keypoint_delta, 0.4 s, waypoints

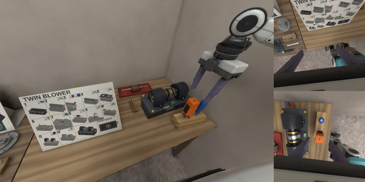R 291 285 307, -1 100 0, 24 1 -97, 76. L -375 175 88, 0 100 0, 97 0 25, 128. Base. Camera 563, 0 67 74, 100 0 0

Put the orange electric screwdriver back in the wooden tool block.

R500492500500500500500500500 L500500500 B500500500
